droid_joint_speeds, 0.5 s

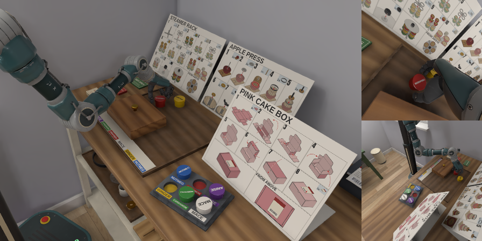R joints 19 15 -3 84 -2 -69 28, 606 -281 49, 0 -1 -100, 91 -42 0, 61, tips 15 9 124, 24 85 125, 6 85 125, -10 40 66, -22 39 59. Torso joints 801. Base. Camera -353 -976 812, 68 42 -60, 53 -85 1

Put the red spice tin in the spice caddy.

[0.00, 0.00, 0.00, -0.01, 0.00, 0.01, 0.00, 0.48, 0.000, 0.010, 0.000, 0.000, -0.012, 0.000, 0.000, -0.010, 0.000, 0.000, 0.000, 0.000, 0.000, 0.000, 0.000, 0.000, 0.000, 0.000, 0.000]
